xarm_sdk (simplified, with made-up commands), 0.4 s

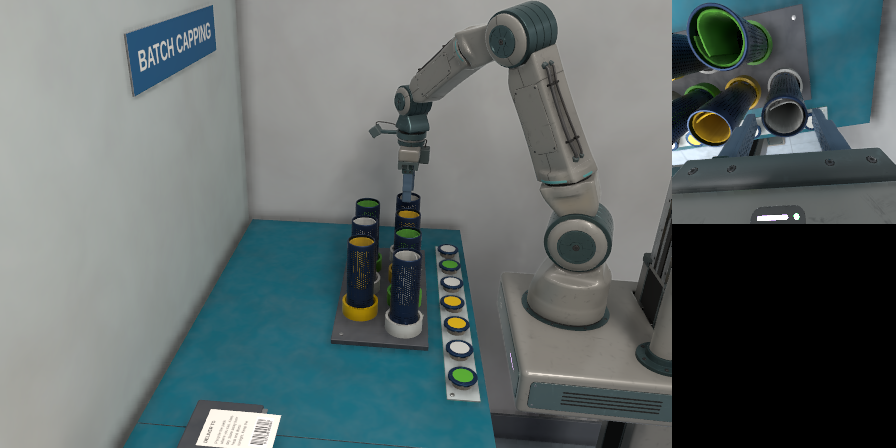R 386 -302 202, 0 1 -100, -6 -100 -1, 67. Base. Camera 369 1061 756, 13 -89 -43, -99 -14 0
arm.set_servo_cartesian([385.8, -302.0, 202.0, -179.5, 0.2, -3.5])
arm.set_gripper_position(514)
base.move(0.0, 0.0, 0.0)

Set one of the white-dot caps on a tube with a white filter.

arm.set_servo_cartesian([385.9, -302.1, 221.4, -179.5, 0.2, -3.5])
base.move(0.1, 0.0, 0.0)
